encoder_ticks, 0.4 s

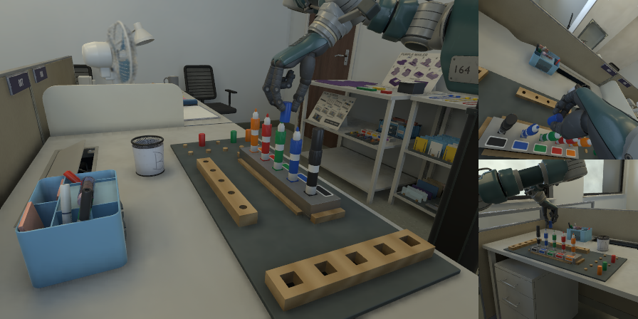R joints 111 41 -109 121 -118 81 -82, 520 -90 202, 1 0 -100, 97 -26 1, 12, tips 14 36 125, 22 63 124, 3 63 123, -10 40 66, -21 39 59. Torso joints 621. Base. Camera 840 393 304, -38 -85 -36, -92 40 3
3306,2516,808,3422,710,2968,1116,12,14,36,125,22,63,124,3,63,123,-10,40,66,-21,39,59,621,0,0,2048

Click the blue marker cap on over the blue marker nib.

3303,2467,825,3424,724,2995,1157,0,14,52,120,21,56,122,4,56,120,-10,40,65,-21,39,59,621,0,0,2048
